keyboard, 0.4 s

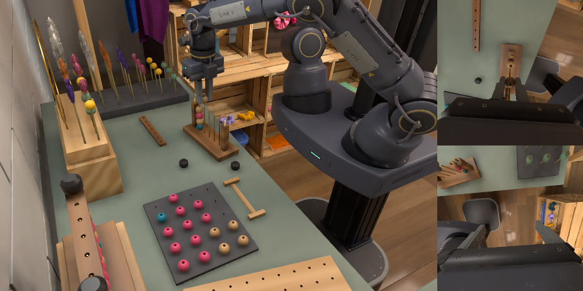R 20 361 1106, -1 100 0, -44 0 90, 110. L -39 466 855, 0 100 -1, 81 0 59, 21. Base. Camera 612, 0 60 80, 100 -1 0

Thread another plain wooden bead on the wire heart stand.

L> f7 x7
